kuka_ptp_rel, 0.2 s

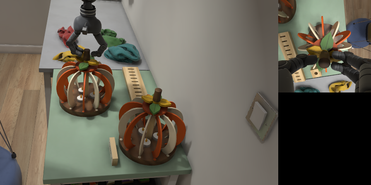R joints 121 25 -123 121 -61 15 16, 639 -78 244, 0 0 -100, -97 25 0, 33, tips 0 -29 158, 15 27 160, -15 27 160. Torso joints 695. Base. Camera 580 -1170 830, 23 79 -57, 97 -19 13

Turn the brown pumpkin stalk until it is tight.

PTP_REL {A1 1.37, A2 -0.61, A3 -1.89, A4 -0.01, A5 2.18, A6 0.83, A7 -20.70}
GRIP(33.1)
SET_torso({t1 -1.3})
